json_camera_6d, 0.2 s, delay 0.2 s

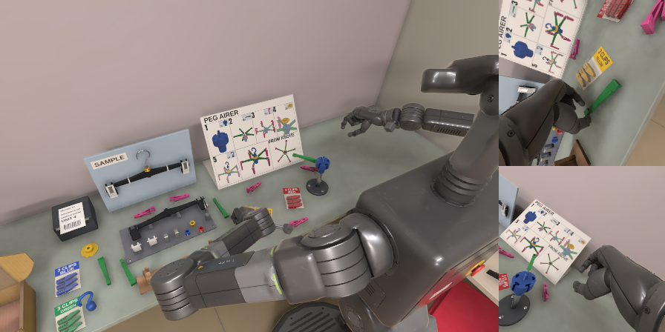R 369 -135 1127, -43 50 75, -62 -77 17, 11, tips 15 29 124, 15 66 125, 6 44 74, -10 40 66, -22 39 60. L -27 227 1056, -36 69 63, 3 68 -73, 12, tips 15 -28 124, 15 -66 125, 6 -44 74, -10 -40 66, -22 -39 59. Base. Camera 1709, 1 -73 -68
{"right": {"position": [0.369, -0.135, 1.127], "rotation": [-0.661, 0.389, -0.641, -0.615, -0.771, 0.166], "gripper": 0.011, "thumb": [0.015, 0.029, 0.124], "index": [0.015, 0.066, 0.125], "middle": [0.006, 0.044, 0.074], "ring": [-0.010, 0.040, 0.066], "little": [-0.022, 0.039, 0.060]}, "left": {"position": [-0.027, 0.227, 1.056], "rotation": [0.932, 0.248, 0.266, 0.025, 0.684, -0.729], "gripper": 0.012, "thumb": [0.015, -0.028, 0.124], "index": [0.015, -0.066, 0.125], "middle": [0.006, -0.044, 0.074], "ring": [-0.010, -0.040, 0.066], "little": [-0.022, -0.039, 0.059]}, "base": [0.000, 0.000, 0.000]}

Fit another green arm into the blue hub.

{"right": {"position": [0.369, -0.135, 1.127], "rotation": [-0.661, 0.388, -0.642, -0.615, -0.771, 0.167], "gripper": 0.011, "thumb": [0.015, 0.029, 0.124], "index": [0.015, 0.065, 0.126], "middle": [0.006, 0.043, 0.074], "ring": [-0.010, 0.041, 0.066], "little": [-0.021, 0.039, 0.059]}, "left": {"position": [-0.030, 0.234, 1.062], "rotation": [0.932, 0.247, 0.265, 0.025, 0.685, -0.728], "gripper": 0.012, "thumb": [0.015, -0.028, 0.124], "index": [0.015, -0.066, 0.125], "middle": [0.006, -0.044, 0.074], "ring": [-0.010, -0.040, 0.066], "little": [-0.021, -0.039, 0.058]}, "base": [0.000, 0.000, 0.000]}
